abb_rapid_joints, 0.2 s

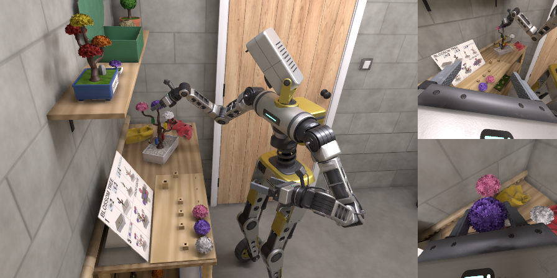R joints 9 45 26 110 17 -84 -153, 449 -584 330, 60 -55 -58, -67 -74 1, 70. L joints -10 40 41 122 -58 86 -67, 327 274 384, 35 -92 -19, -91 -28 -31, 110. Torso joints 476. Base. Camera 861 902 1034, -39 -77 -51, -90 43 3
T_ROB_R: MoveAbsJ [9.3,44.8,26.2,109.8,17.1,-84.3,-152.6], vmax, fine, tool0;
T_ROB_R: g_MoveTo 70.4;
T_ROB_L: MoveAbsJ [-9.7,39.7,40.8,121.8,-57.6,86.5,-66.6], vmax, fine, tool0;
T_ROB_L: g_MoveTo 110.0;
Set_torso [475.7];
Set_base [0.0,0.0,0.0];

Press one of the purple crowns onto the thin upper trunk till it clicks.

T_ROB_R: MoveAbsJ [9.4,44.7,26.3,109.9,17.2,-84.3,-152.5], vmax, fine, tool0;
T_ROB_R: g_MoveTo 81.4;
T_ROB_L: MoveAbsJ [-9.6,39.8,40.9,121.8,-57.5,86.4,-66.5], vmax, fine, tool0;
